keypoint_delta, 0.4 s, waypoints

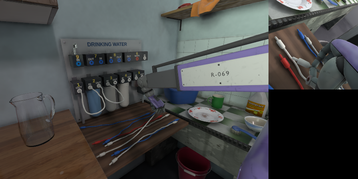R 135 404 725, -9 99 12, 82 14 -55, 0, tips 18 39 104, 20 54 103, 7 32 70, -8 29 64, -17 31 56. Base. Camera 462, -1 31 95, 100 3 0

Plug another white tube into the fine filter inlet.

R500467526418474468418483472t501512493i502489492m500500501r500499499l500500501 B501500500
